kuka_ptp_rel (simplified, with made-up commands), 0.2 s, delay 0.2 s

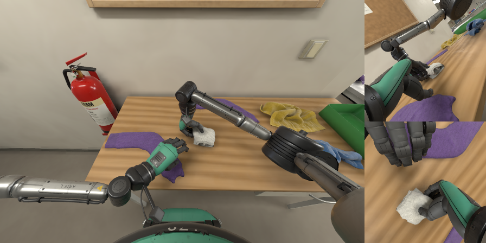R joints 61 17 -64 86 52 -105 -30, 457 -71 857, -2 -69 -73, 3 73 -69, 26, tips 15 26 124, 21 67 126, 4 67 125, -13 67 122, -28 69 109. L joints 62 61 -110 140 -42 -45 96, 331 5 885, 44 -41 -80, -59 54 -60, 44, tips 15 -17 125, 21 -76 125, 4 -76 125, -13 -76 121, -28 -79 109. Torso joints 265. Base. Head 0 43. Camera 126 0 1316, 66 0 -75, 0 -100 0

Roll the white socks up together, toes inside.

R: PTP_REL {A1 -0.05, A2 0.28, A3 0.84, A4 0.67, A5 0.68, A6 0.17, A7 -0.01}
R: GRIP(38.7)
R: SET_thumb({thumb_x -0.1, thumb_y -3.4, thumb_z 0.0})
R: SET_index({index_x 0.0, index_y 3.3, index_z 0.1})
R: SET_middle({middle_x 0.0, middle_y 3.1, middle_z 0.1})
R: SET_ring({ring_x 0.0, ring_y 3.1, ring_z 0.0})
R: SET_little({little_x 0.0, little_y 1.8, little_z 0.0})
L: GRIP(43.9)
